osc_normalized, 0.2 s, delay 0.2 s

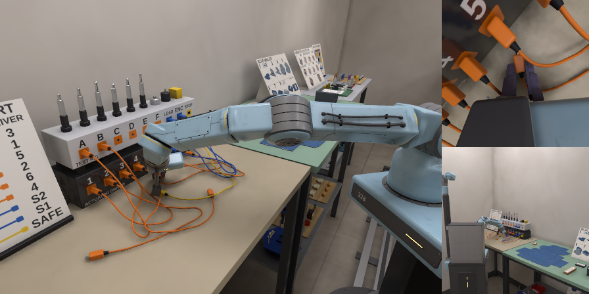R 757 -270 879, 9 -55 -83, -99 -16 0, 15. Base. Camera 733 525 1325, -20 -89 -41, -98 22 1

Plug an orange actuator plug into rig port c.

[0.029, 0.117, 0.207, 0.008, -0.021, 0.121, 1.00, 0.000, 0.000, 0.000]
